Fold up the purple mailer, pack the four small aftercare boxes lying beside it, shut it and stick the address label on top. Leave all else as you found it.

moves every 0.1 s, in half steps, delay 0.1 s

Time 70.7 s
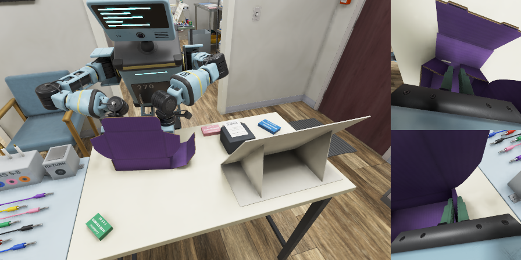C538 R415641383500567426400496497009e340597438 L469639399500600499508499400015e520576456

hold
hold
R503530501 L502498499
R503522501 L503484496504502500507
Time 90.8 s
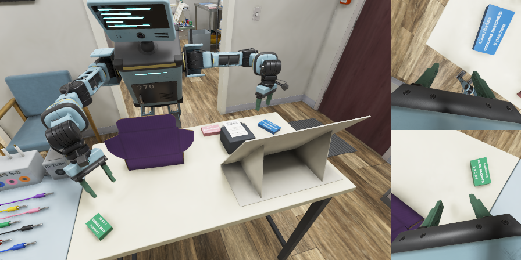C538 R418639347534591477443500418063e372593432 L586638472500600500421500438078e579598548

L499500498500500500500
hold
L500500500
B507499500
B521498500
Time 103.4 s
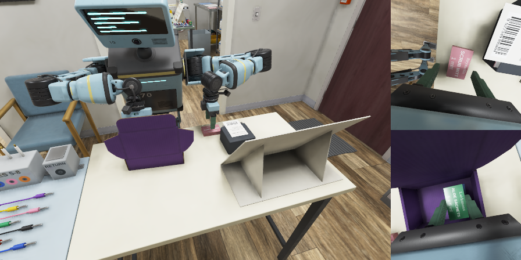C538 R441630397506591460401500485044e361576409 L514639440500600499521499402075e576580485

hold
R500500500
hold
hold
R498526501 L506518493500500500497
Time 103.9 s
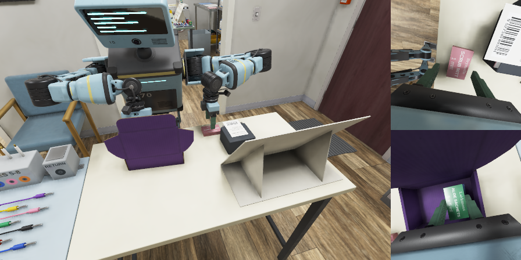C538 R441630397506591460401500484044e361576409 L514639440500600500521500402075e576580484

R498550501 L510536489500502500496
R497562499 L507542492
R497556499 L503538496
R498540501 L500532500
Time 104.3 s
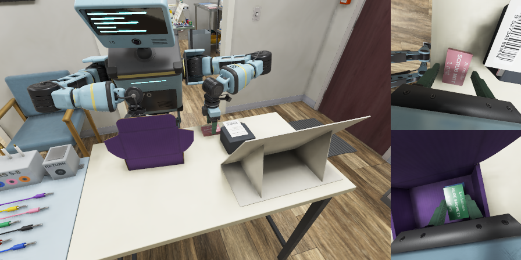C538 R441639397506592460401500484044e361582407 L515645438500600501521501402075e577582484

R500522500 L499524503500500500497
R500510500 L498514501
L500504500498500501497
hold
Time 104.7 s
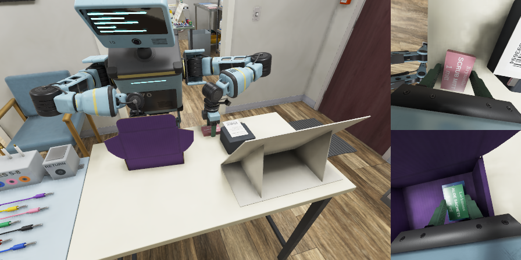C538 R440645397506591460401500484044e361585407 L515651438500600500521500402065e577584483

R500502500500500500508 L500498500500500500497
hold
R500500500 L500500500500500500497
hold
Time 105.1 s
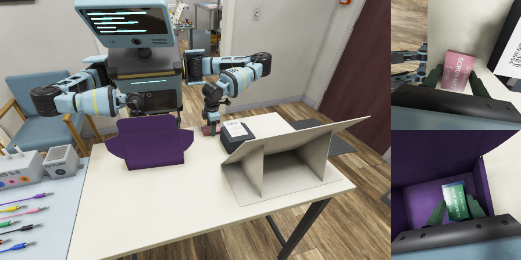C538 R440645397506591460401500484052e361586407 L515651438499600500521500402059e577585483

L500500500500500500497
hold
L500500500500500500497
hold
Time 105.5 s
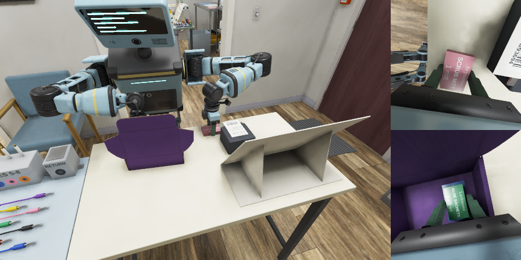C538 R440645397506591460401500484052e361585407 L515651438499600500521500402055e577585483

hold
hold
R500474500e499478503 L500472500e497482504
R500446500 L496442495
R498434501 L474432481
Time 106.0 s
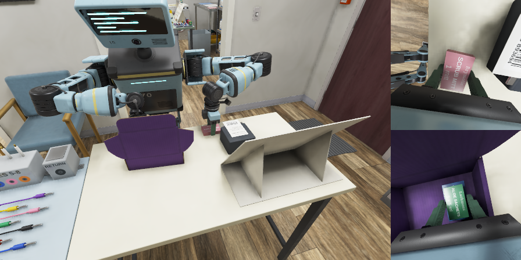C538 R440644397506592460401500484052e361584407 L515650438499600500521500402055e577583484

R492440502502500499509 L450436464500502500500
R460460499510500502500 L434446453500504500500
R426480497517500503500e429494518 L426456451
R409488498521500503500e414500524 L423470448500502500500
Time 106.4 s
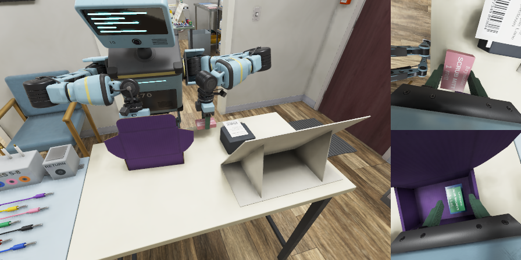C538 R437630397506593463401500484061e357578409 L506635431500600500519500402055e571574473

R408490501521500503500e414506529 L422484446500504500500e432466421
R410490500521500503500e419510531 L421494444e430474425
R409488498521500503500e424508535 L418496443500502500500e426482426
R409490498521500503500e431508537 L419500445500502500500e425490433
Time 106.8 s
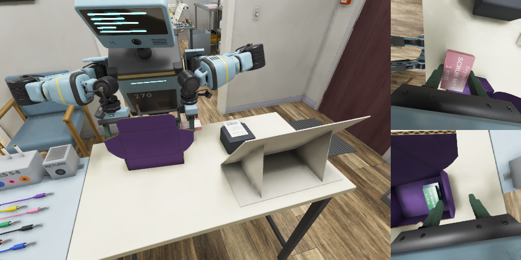C538 R417628397504597478401500484061e338579415 L488630420500600500517500401055e556566456

R407488499522500505500 L419500445498504501500
R411488499521500503500 L422500446
R420490500520500504500 L429500451498502501500
R449494499512500503500 L455500470500502500500
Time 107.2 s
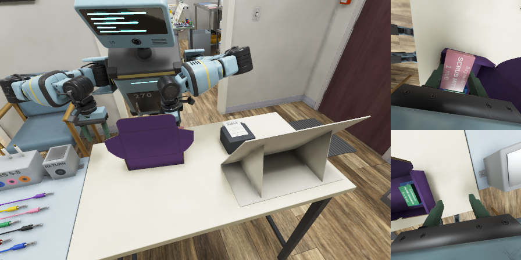C538 R397625397502600494401501484061e323581424 L470630408500600500515500401055e539565442

R478496501 L483500488
L501500497
L502500499
hold
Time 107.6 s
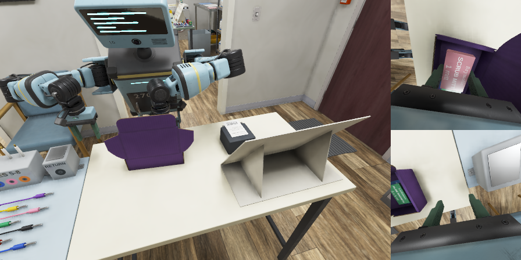C538 R390624397501600500401500484061e319582427 L464630404500600500514500401055e533566438

hold
L500534500
L497570499e497526488
L497584499
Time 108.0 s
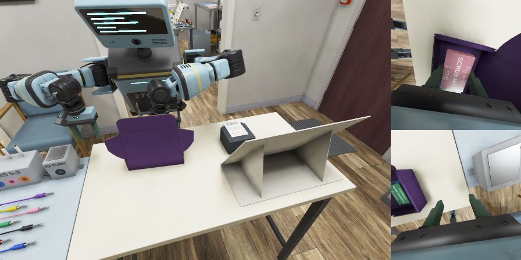C538 R390624397500600500401500484061e319582426 L464631403500600500514500401055e533568437

L497576499
L499552498
L500526500500500500507
L500508500
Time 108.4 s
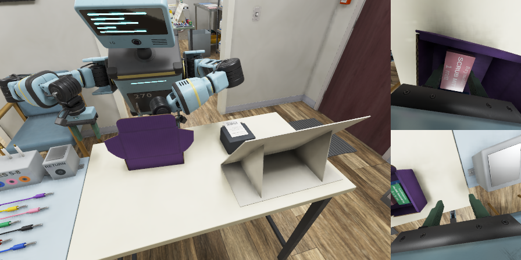C538 R390624397500600500401500484061e319582426 L464649403500600501514501401055e532575434

L500502500
hold
hold
hold
L500462500
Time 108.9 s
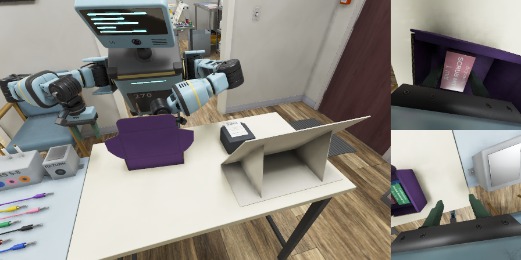C538 R390624397500600500401500484061e319582426 L464650403500600500514500401062e532575434

L500426500
R500500500 L500412500e500456515
L507418501500500500489e507458519
L544446508e539474531
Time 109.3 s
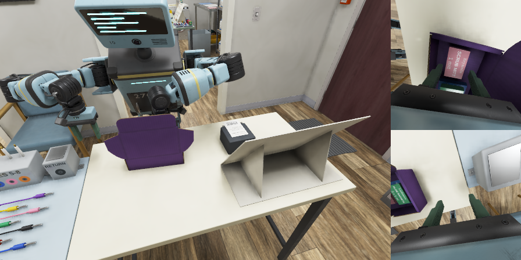C538 R390624397500600500401500484061e319582426 L464635403500600500514500401062e532569437

L584476518e572492546
L604490524e583500556
L604490524
L601488523
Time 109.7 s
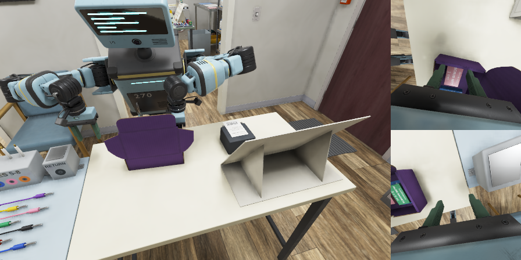C538 R390625397500600500401500484061e319582426 L479629406500600500514500401051e545566446

L601490523
L603490523
L603490523e557514571
L603490523e552514573
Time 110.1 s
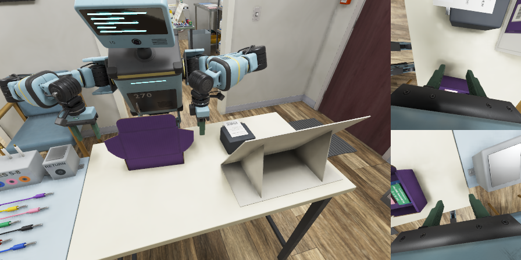C538 R390624397500600500401500484061e319582426 L502627411499600500514500401051e561570461

L601490522e547520573
L603494523
L603498518
L605504513
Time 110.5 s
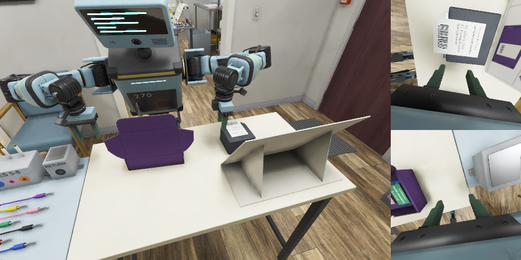C538 R390624397500600500401500484061e319582426 L524625416499600500514500401051e572574477

L604510509
L603518507
L604522505e512518541
L602524501
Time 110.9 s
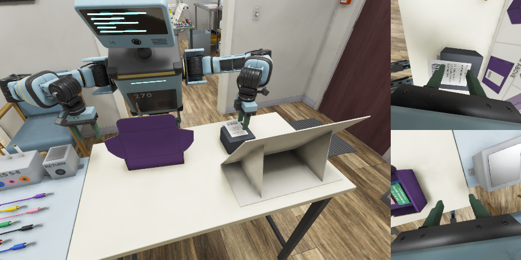C538 R390624397500600500401500484061e319582426 L550628419499600500514500401051e578582489

L599524500499502498500
L602526501
L605524502
L602524501
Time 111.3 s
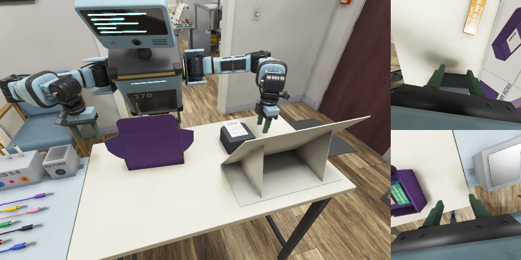C538 R390624397500600500401500484061e319582426 L573633419500600500513500401051e580586495

L599524500500500500500
L598524501e499500489
L591522502e498494486
L557514500e498500492
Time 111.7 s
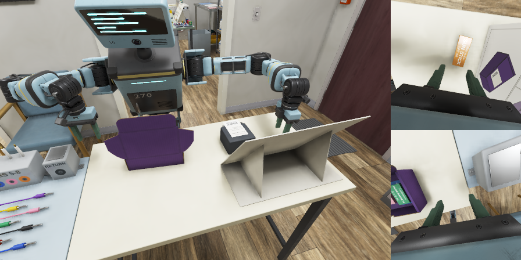C538 R390624397500600500401500484061e319582426 L592638419499600500513500401051e580587495

L523506498e499504494
Le499498498
hold
hold
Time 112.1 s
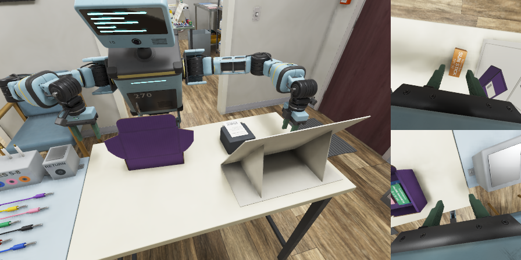C538 R390624397500600500401500484061e319582426 L600640419499600500513500401051e580587494

hold
L504518498500502500497
L506534495500506500500
L505540496500504500497
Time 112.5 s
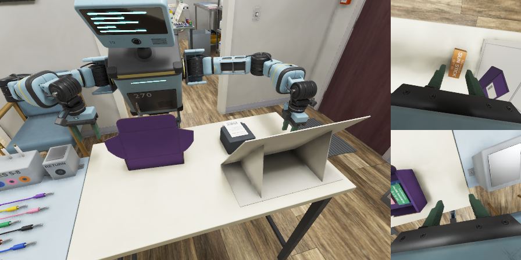C538 R390624397500600500401500484061e319582426 L601642419500600500512500401048e580587493

L502538499
L499532503500500500497
L498524501
L500512500500500500497
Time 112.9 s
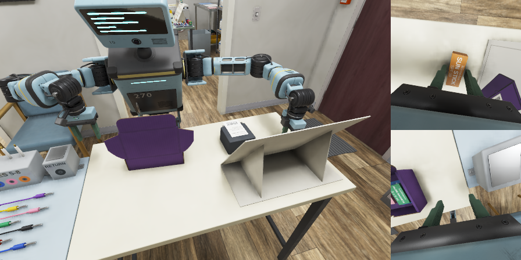C538 R390624397500600500401500484061e319582426 L601650418500600500511500401042e580589493

hold
L500500500
L500500500500500500497
hold
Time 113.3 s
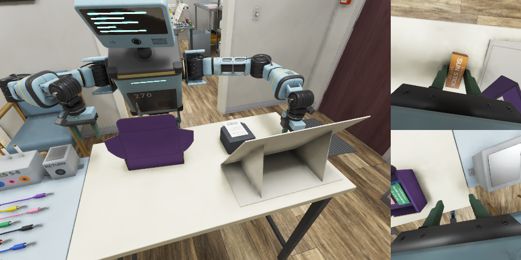C538 R390624397500600500401500484061e319582426 L601651418500600500511500401039e580590492

L500500500500500500497
hold
L500500500500500500497
hold
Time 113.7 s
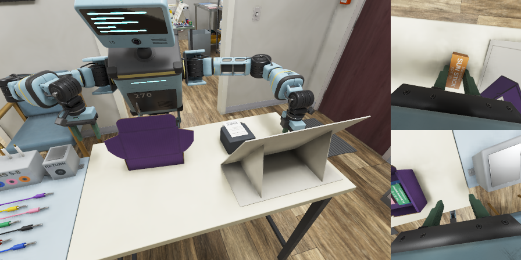C538 R390624397500600500401500484061e319582426 L601651418500600500511500401031e580590492

hold
hold
L500470500
L493442499500502500500
L460436494500514500500
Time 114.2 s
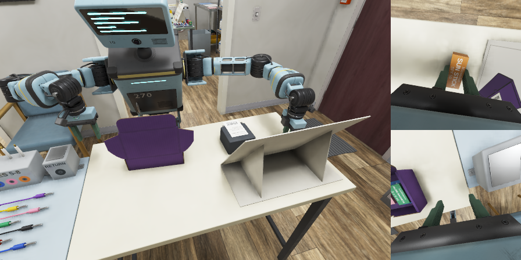C538 R390624397500600500401500484061e319582426 L601649418499600500511500401031e580589493

L425442491500528500500
L410444487500532500500
L407444486500534500500e496478495
L406448487500534500500e494474487
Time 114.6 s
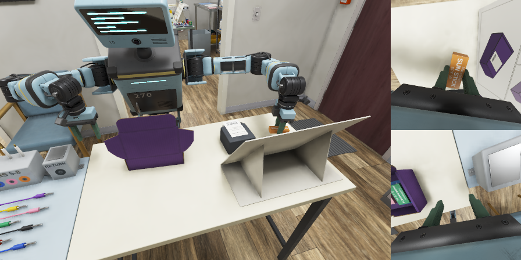C538 R390624397500600500401500484061e319582426 L587635417500600500494500400031e580587493

L405454489501532502500e493480481
L401464486501532502500e491478476
L398472486500534500500
L397482486500534500500
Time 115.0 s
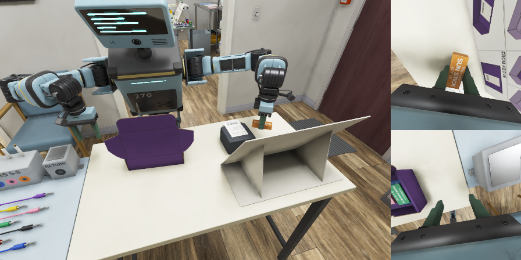C538 R390624397500600500401500484061e319582426 L563624414500600500466500406031e578582490

L395492487501532502500
L392498486501534502500
L392500486501534502500e477476451
L394500485500532500500e471470447
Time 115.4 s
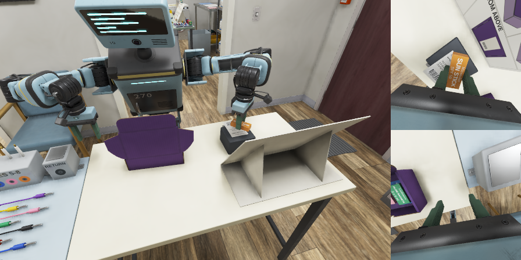C538 R390624397500600500401500484061e319582426 L540623411500600500443500418031e575578481

L392500486498534501500
L392500486499534503500
L394500485501532502500
L394502485500532500500e450478435
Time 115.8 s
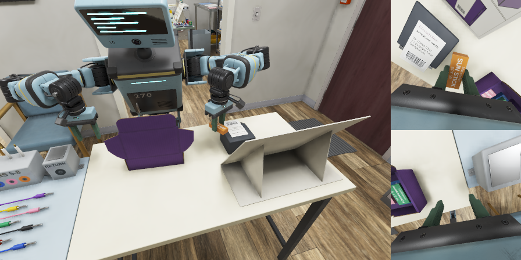C538 R390624397500600500401500484061e319582426 L519623408500600500426500433031e568572468

L395506487500532500500e447480439
L395510487501534502500e442488437
L394514485501534502500e437494436
L396516485498534501500e432494439
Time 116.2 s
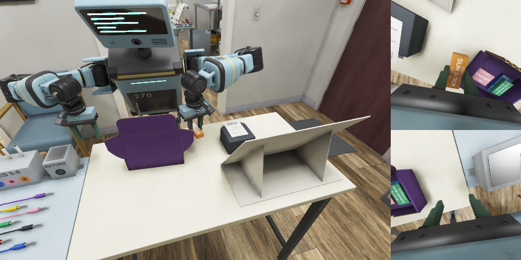C538 R390624397500600500401500484061e319582426 L493624405500600501410500456031e556569454

L397522486498532501500
L399522487500532500500
L406520488500530500500
L442512494498518501500
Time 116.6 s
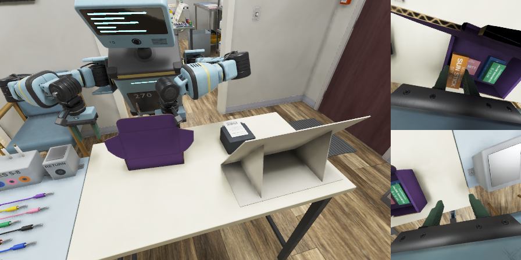C538 R390624397500600500401500484061e319582426 L473629403500600500403500477031e540569441

L479504497499508503500
L497500499
hold
hold
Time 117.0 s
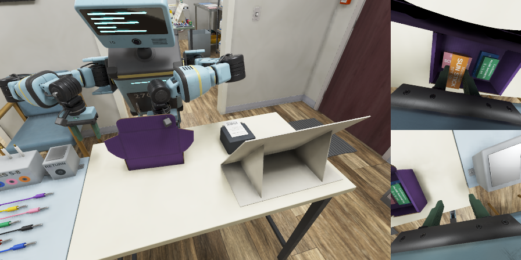C538 R390624397500600500401500484061e319582426 L465630402499600500401499486031e534570437

hold
L500524500
L497548499e497516493
L496560500
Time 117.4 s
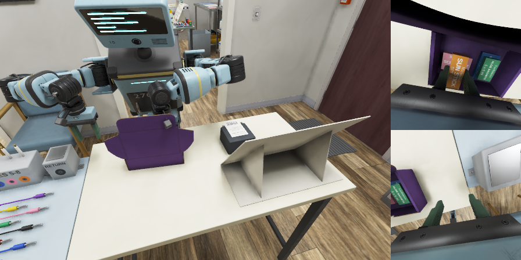C538 R390624397500600500401500484061e319582426 L465634402499600500401499486031e534571436

L497556499
L498540501
L498522501500500500507
hold
